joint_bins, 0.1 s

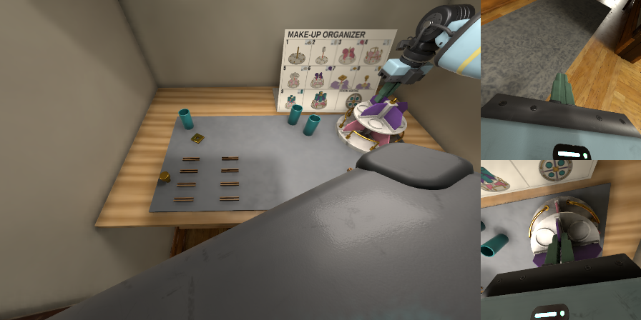R joints 139 83 -112 67 -87 91 5, 423 -690 942, 0 1 -100, -35 -94 -1, 4. L joints 30 19 -114 39 -85 45 -155, -161 267 388, -82 0 -57, 0 100 0, 0. Torso joints 397. Base. Head -25 56. Camera 182 -30 1289, 51 -24 -83, -42 -91 0

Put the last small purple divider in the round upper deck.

128 128 128 128 128 128 128 42 128 128 128 128 128 128 128 1 128 128 128 128 128 128
